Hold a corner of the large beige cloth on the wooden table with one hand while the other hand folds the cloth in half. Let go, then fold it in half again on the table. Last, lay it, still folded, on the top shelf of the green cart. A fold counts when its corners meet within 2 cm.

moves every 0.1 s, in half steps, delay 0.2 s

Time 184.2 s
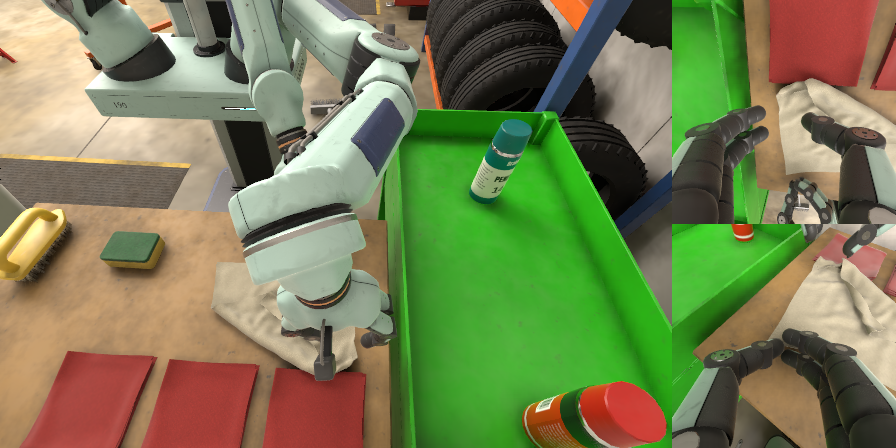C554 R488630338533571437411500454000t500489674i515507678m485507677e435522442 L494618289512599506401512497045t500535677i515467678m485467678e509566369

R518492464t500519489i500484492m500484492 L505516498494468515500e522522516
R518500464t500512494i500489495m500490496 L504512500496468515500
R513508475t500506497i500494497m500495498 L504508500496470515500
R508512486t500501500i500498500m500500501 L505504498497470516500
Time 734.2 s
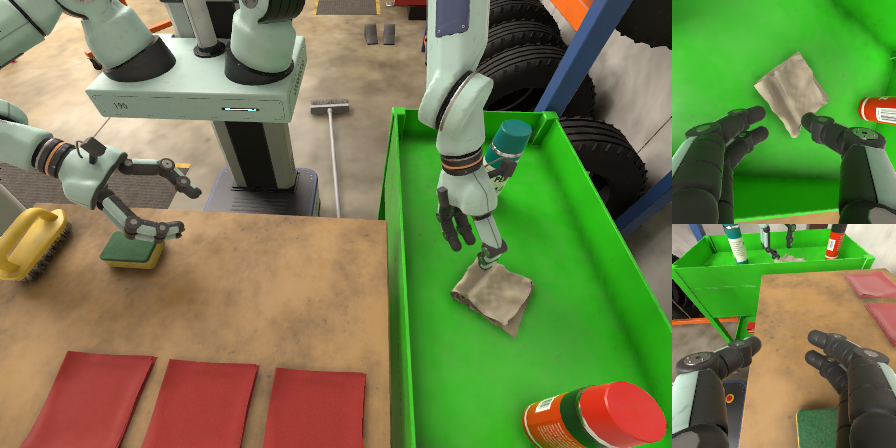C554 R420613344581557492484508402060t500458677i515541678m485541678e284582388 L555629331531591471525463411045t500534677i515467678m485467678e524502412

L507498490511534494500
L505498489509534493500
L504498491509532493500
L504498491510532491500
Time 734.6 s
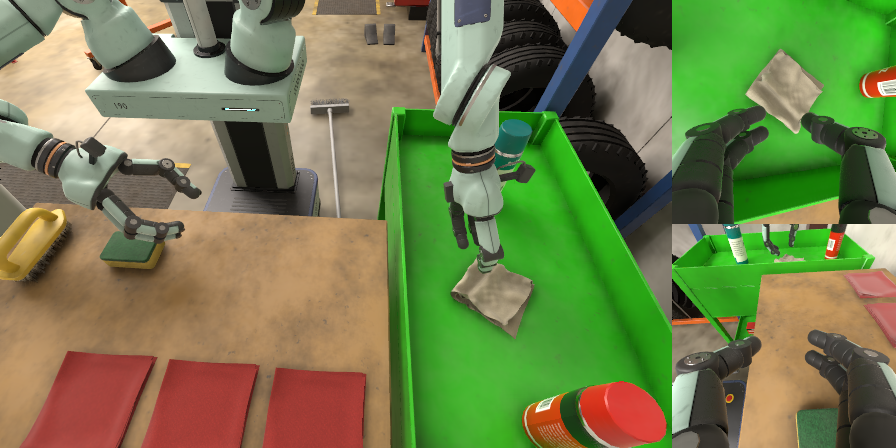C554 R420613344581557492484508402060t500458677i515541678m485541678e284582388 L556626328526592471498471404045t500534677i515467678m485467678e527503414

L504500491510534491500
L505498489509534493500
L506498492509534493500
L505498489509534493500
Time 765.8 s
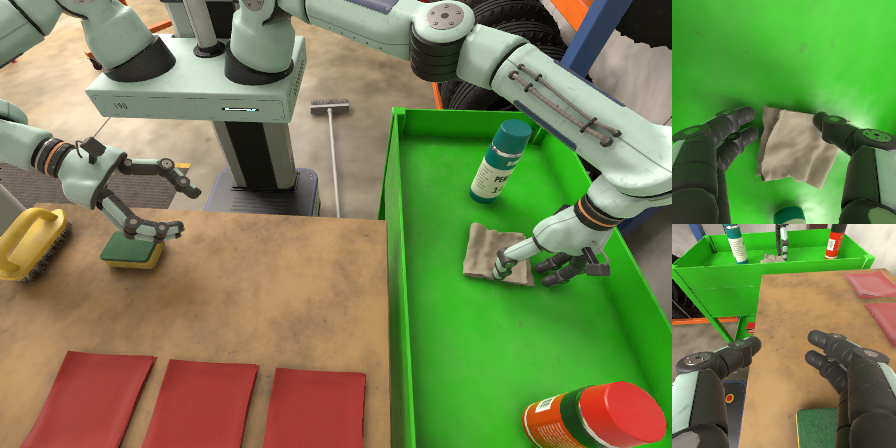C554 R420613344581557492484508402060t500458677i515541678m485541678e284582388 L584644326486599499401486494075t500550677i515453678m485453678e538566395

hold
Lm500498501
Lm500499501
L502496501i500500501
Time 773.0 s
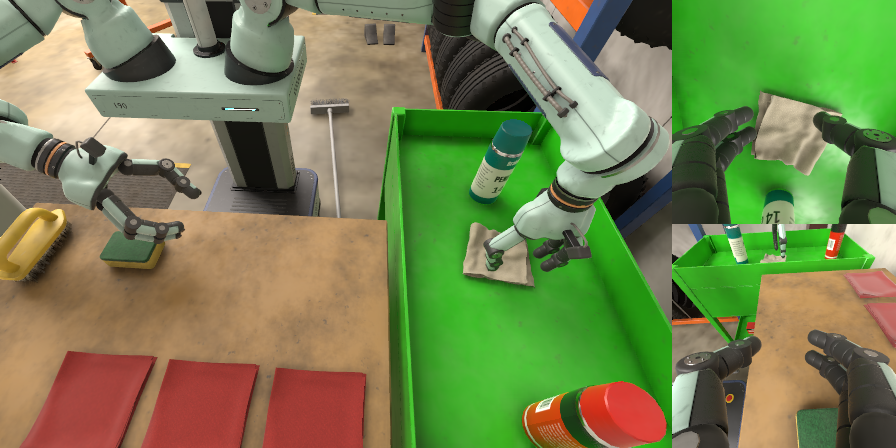C554 R420613344581557492484508402060t500458677i515541678m485541678e284582388 L580637329503600499400503494078t500550677i515450678m485450679e548554413

L488500497502524501500
L492500499502516501500
L494500498500508500500
L498500499
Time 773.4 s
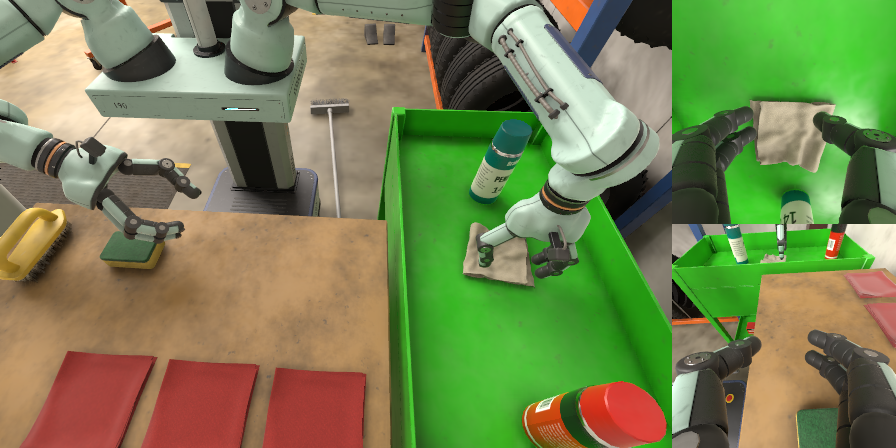C554 R420613344581557492484508402060t500458677i515541678m485541678e284582388 L577637328503600499401503513078t500550677i515450678m485450679e548555413

hold
hold
Lt500488500i500487500m500487500
Lt500483502i500484500m500481499
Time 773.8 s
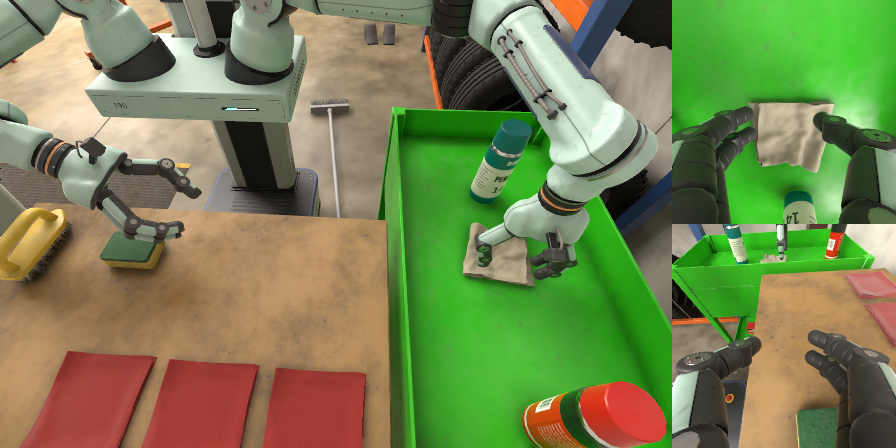C554 R420613344581557492484508402060t500458677i515541678m485541678e284582388 L576637328503600499401503517078t500550677i515450678m485450679e548555413

Lt500477498i500486500m500483499
Lt500477496i500490500m500488499
Lt500477495i500492501
Lt500480496i500493501
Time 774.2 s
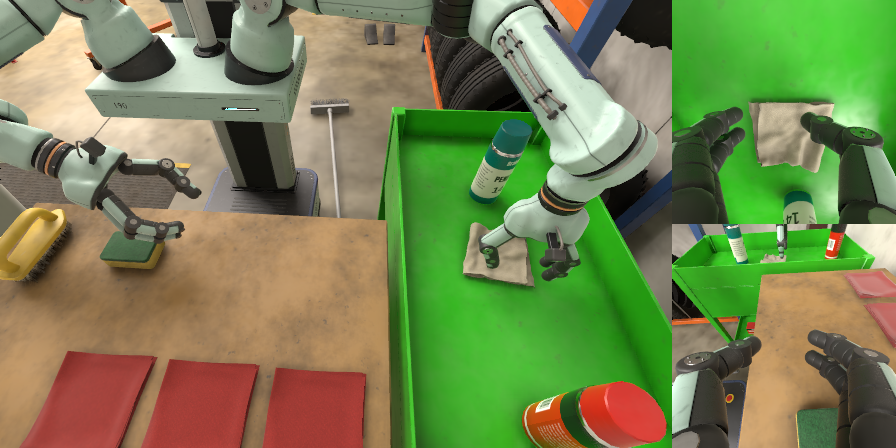C554 R420613344581557492484508402060t500458677i515541678m485541678e284582388 L576637328503600499401503517073t500530677i515435678m485432678e548555413

Lt500481495i500493500
Lt500486495i500493500
Lt500491497i500493500
Li500493500
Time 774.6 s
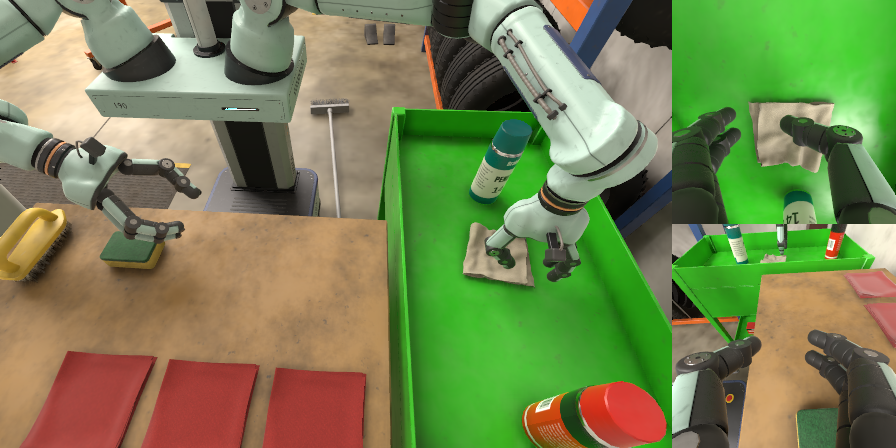C554 R420613344581557492484508402060t500458677i515541678m485541678e284582388 L576637328503600499401503517056t500506672i515426679m485428678e548555413

Li500493499
Li500494499
hold
L500504500
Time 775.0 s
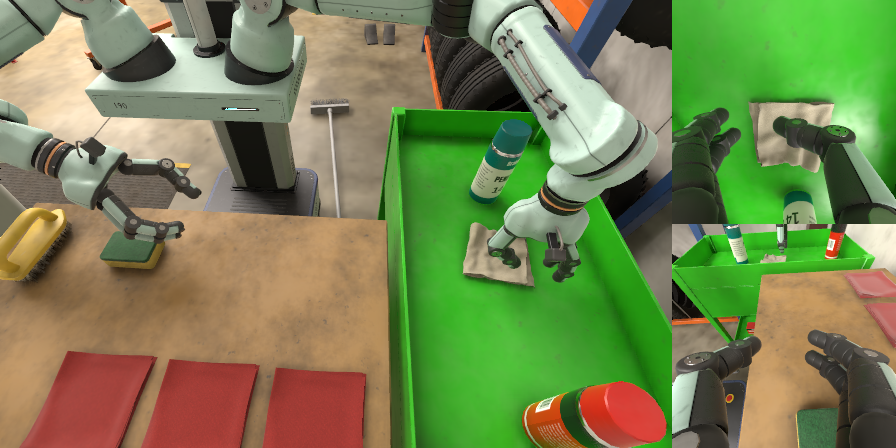C554 R420613344581557492484508402060t500458677i515541678m485541678e284582388 L576637328503600499401503517052t500497669i515417679m485428678e548555413

L497508501
L497516501499500497500
L497522501500500496500
L497528501500500496500
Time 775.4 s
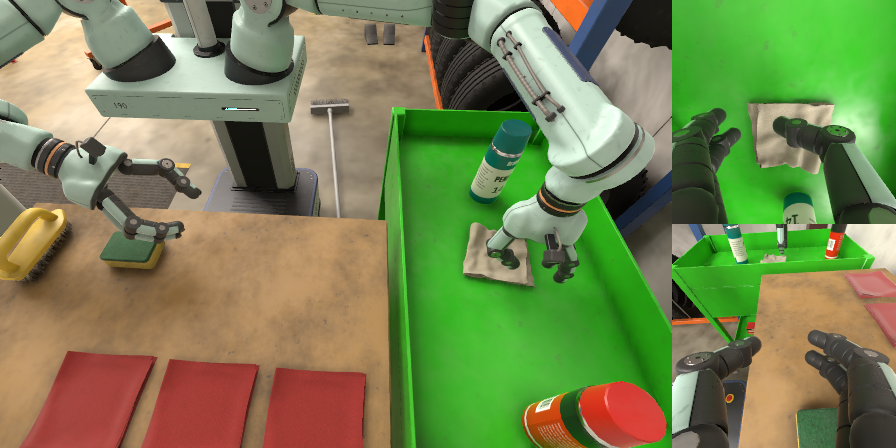C554 R420613344581557492484508402060t500458677i515541678m485541678e284582388 L576638328503600499401503517054t500497669i515413678m485428678e549555413

L497528501
L499524502499500497500
L499518502
L500514500
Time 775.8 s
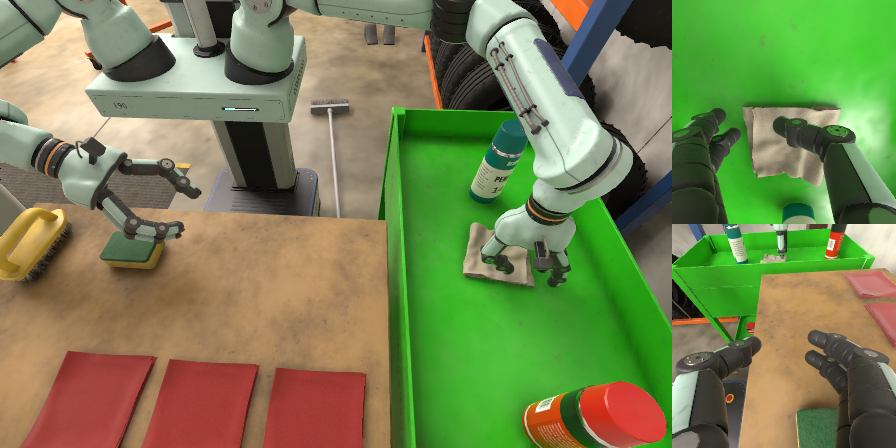C554 R420613344581557492484508402060t500458677i515541678m485541678e284582388 L576644328506600499402506516054t500497669i515413678m485428678e549557413

L500512500
L500508500
hold
hold
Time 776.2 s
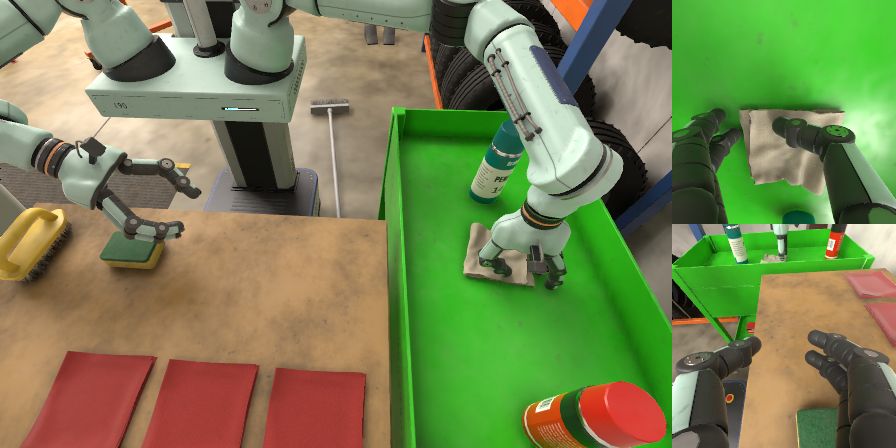C554 R420613344581557492484508402060t500458677i515541678m485541678e284582388 L576647328507600499402507516053t500496668i515413678m485428678e549559413

Lm500515501
Lm500521502
L500506500
hold
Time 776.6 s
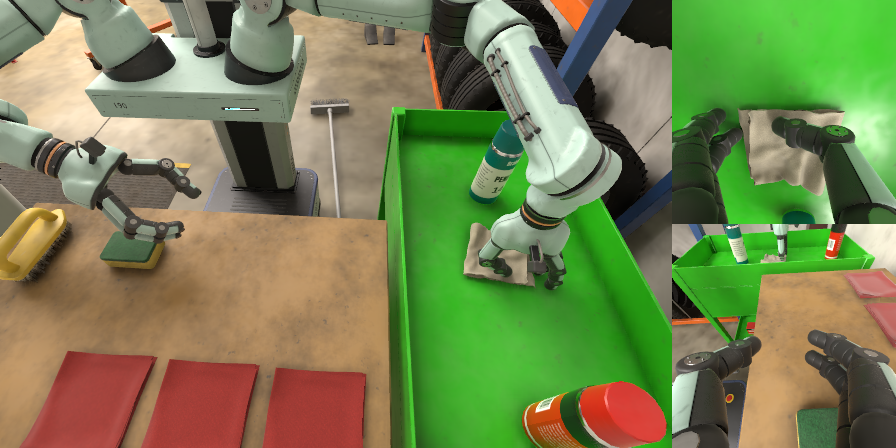C554 R420613344581557492484508402060t500458677i515541678m485541678e284582388 L576647328507600498402507516050t500496668i515413678m485433678e549559413

hold
hold
hold
hold
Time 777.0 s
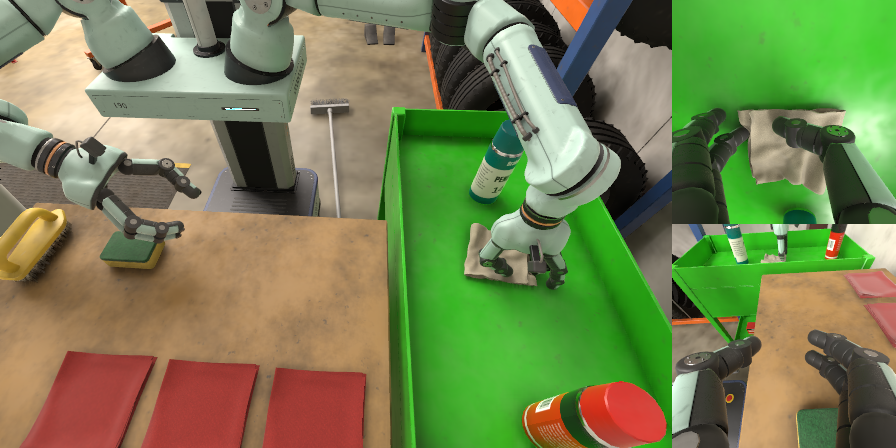C554 R420613344581557492484508402060t500458677i515541678m485541678e284582388 L576646328509600499402509517048t500497668i515413678m485439679e549559413

L497508501
hold
hold
L496508500506500501500e494512489
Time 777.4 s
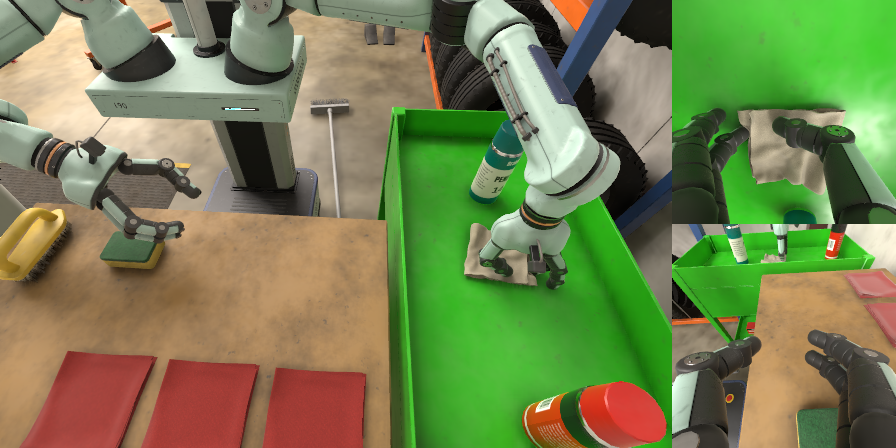C554 R420613344581557492484508402060t500458677i515541678m485541678e284582388 L576646328509600499402509517048t500497668i515413678m485439679e549558413

L496508500512500498500
L496508498515500496500
L496508498515500496500
L498508499516500494500
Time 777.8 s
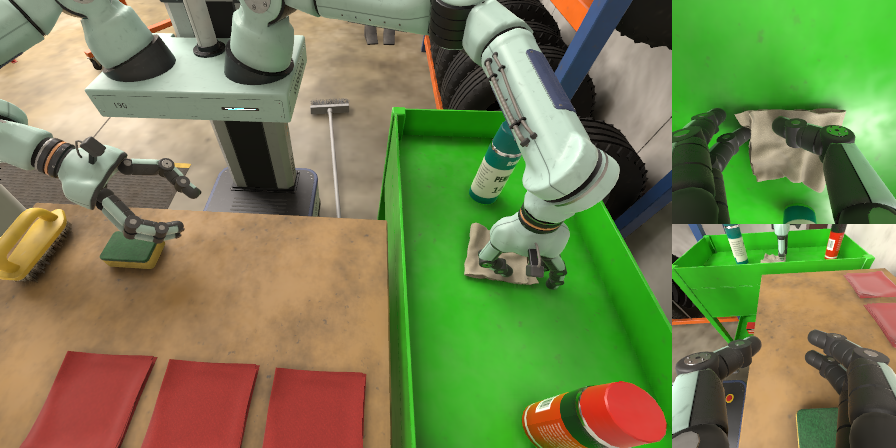C554 R420613344581557492484508402060t500458677i515541678m485541678e284582388 L576647328511599503402510517046t500496668i515413678m485443679e548559411

L498506499516500494500
L497506501516502494500
L499506502514502493500
L500504500509500495500
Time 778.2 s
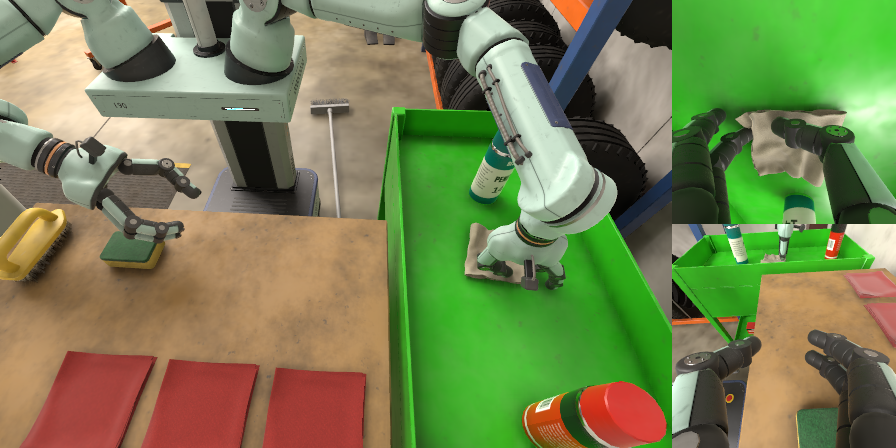C554 R420613344581557492484508402060t500458677i515541678m485541678e284582388 L576647328516598514403513519042t500495667i515413678m485448680e544560403

L500504500
hold
hold
Li500504500
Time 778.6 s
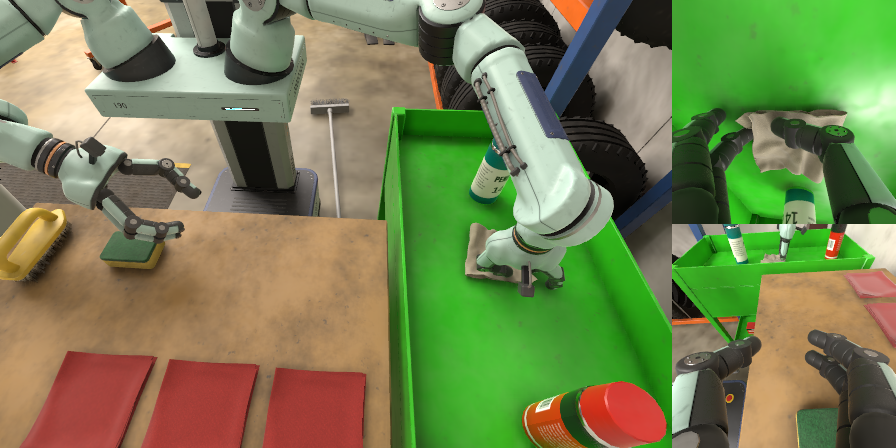C554 R420613344581557492484508402060t500458677i515541678m485541678e284582388 L576647328519596519403515520041t500495667i515413678m485448680e541560399

Li500507501
Li500507501
Li500508501
Li500507500
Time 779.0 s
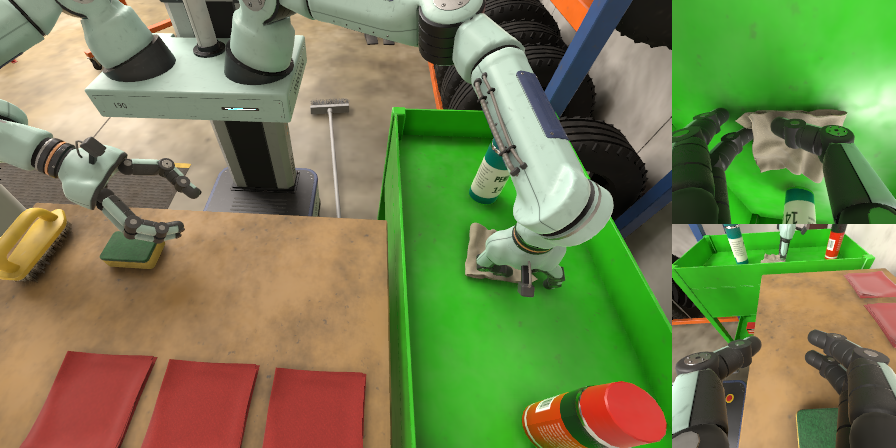C554 R420613344581557492484508402060t500458677i515541678m485541678e284582388 L576647328519596519403515520039t500495667i515419679m485448680e541560399

Li500507500
Li500506500
Li500506499
Li500506499
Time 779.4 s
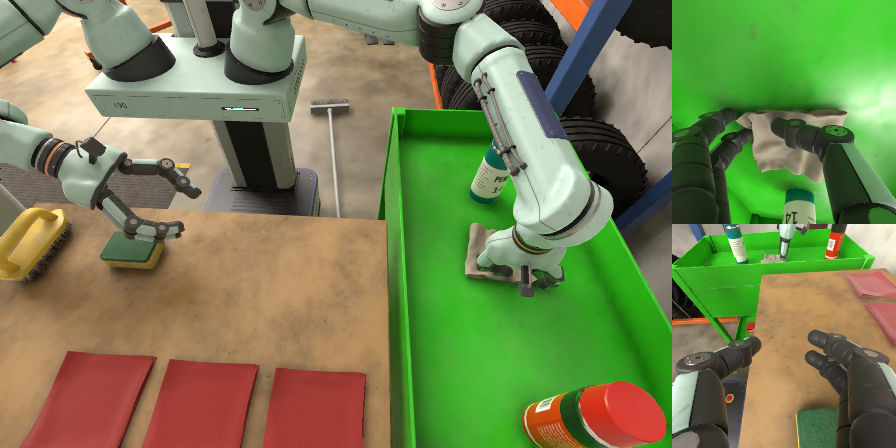C554 R420613344581557492484508402060t500458677i515541678m485541678e284582388 L576647328519596519403515520034t500495667i515428679m485448680e541560399

Li500506499
Li500507499
Li500508499
Li500507499
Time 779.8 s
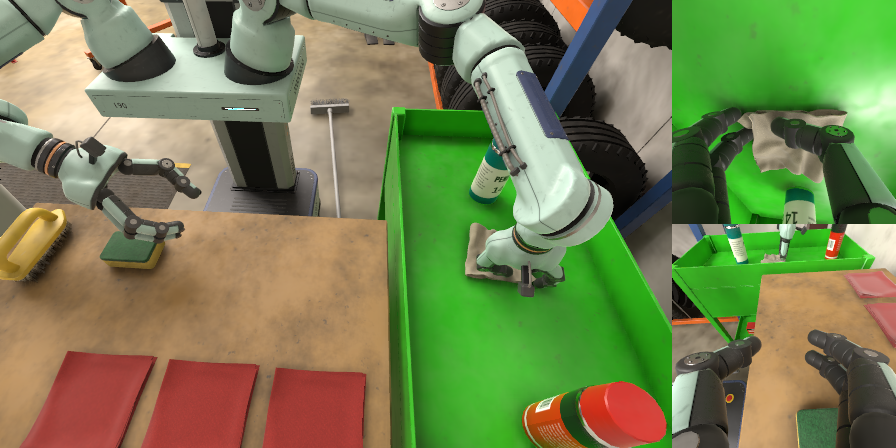C554 R420613344581557492484508402060t500458677i515541678m485541678e284582388 L576647328519596519403515520031t500495667i515434678m485448680e541560399

Li500503500
Li500499502
Li500500503m500503498
Lm500483499
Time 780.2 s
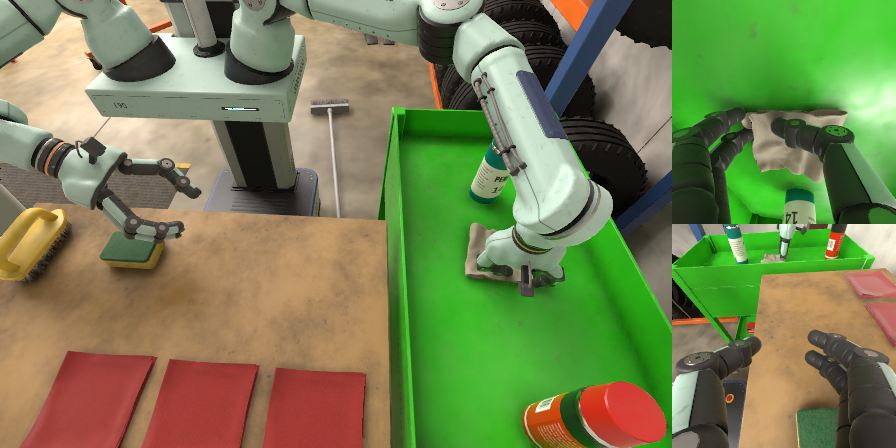C554 R420613344581557492484508402060t500458677i515541678m485541678e284582388 L576647328519596519403516520028t500495667i515440677m485448680e541560399

Li500500502m500481499
Lm500483499
Li500499500m500492499
Li500498498
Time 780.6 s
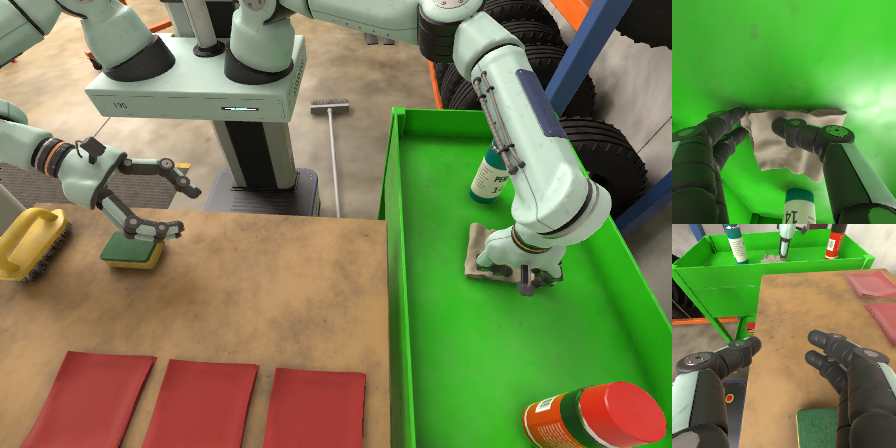C554 R420613344581557492484508402060t500458677i515541678m485541678e284582388 L576647328520596518403516520037t500496668i515440679m485434679e541560399

Li500498497m500498500
Li500497496
hold
Li500500501
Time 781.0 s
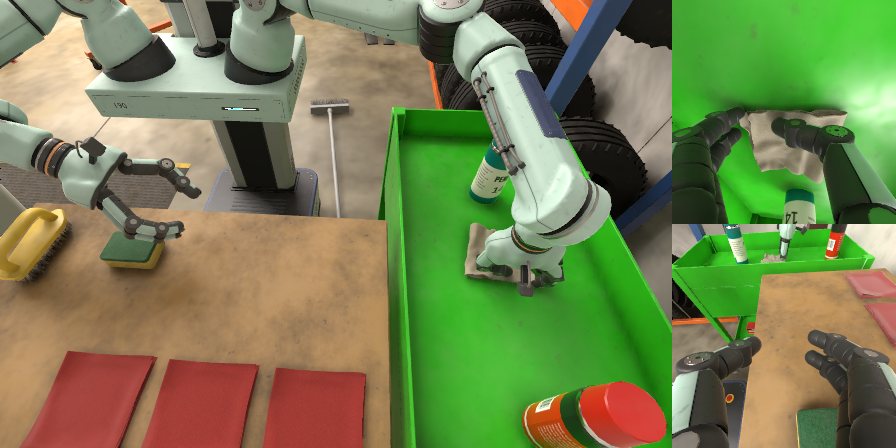C554 R420613344581557492484508402060t500458677i515541678m485541678e284582388 L576647328520596518403516520039t500495667i515439677m485428678e541560399

Li500501502
hold
Li500502501
Li500503502
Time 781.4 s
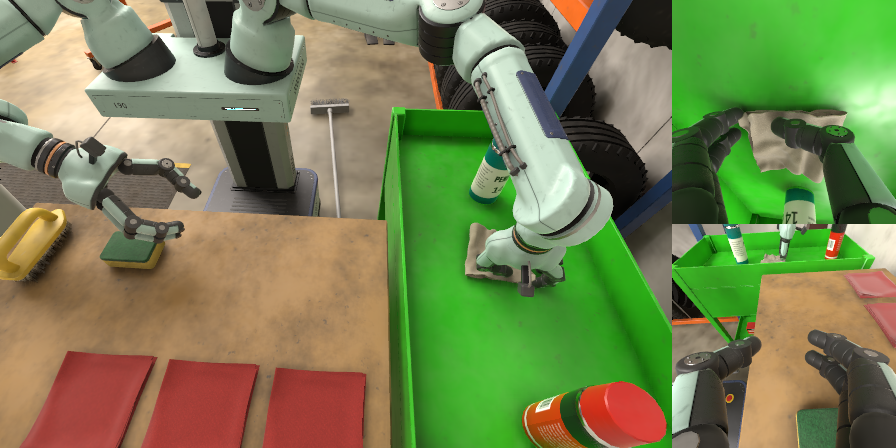C554 R420613344581557492484508402060t500458677i515541678m485541678e284582388 L576647328519596519403515520040t500495667i515438677m485428678e541560399

L500504500497502497500i500504502
L499506502495502491500i500505502
L499506502491502490500i500505501
L499504502489502489500i500501500
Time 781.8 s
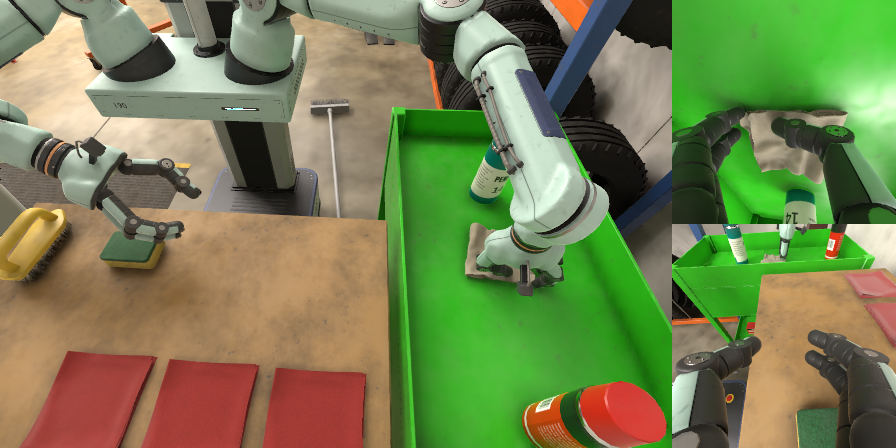C554 R420613344581557492484508402060t500458677i515541678m485541678e284582388 L576647328520596518403517520039t500495667i515439679m485428678e541560400

L499504502490502487500i500498499
L499504502490502487500i500497499
L499504502492502492500
hold
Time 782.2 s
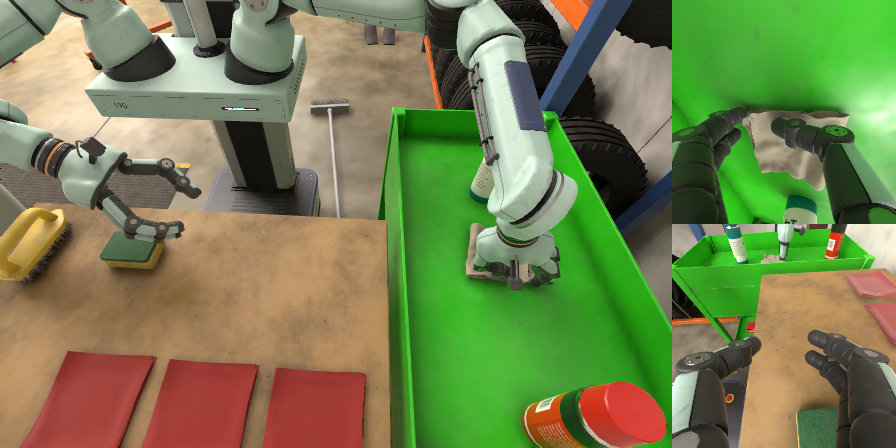C554 R420613344581557492484508402060t500458677i515541678m485541678e284582388 L576647328531595510406528520038t500495667i515442679m485428678e544556405

hold
L500496500501500507500
L500490500504498517500
L500486500505498519500
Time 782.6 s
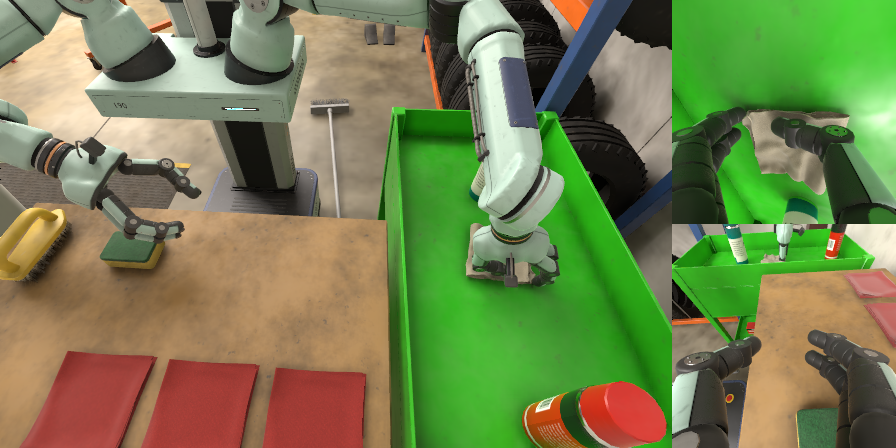C554 R420613344581557492484508402060t500458677i515541678m485541678e284582388 L576647328532594508407530520038t500495667i515440679m485428678e546555407

L497484501503498519500
L495484502502498516500
L494486504503498514500
L494488504503498512500
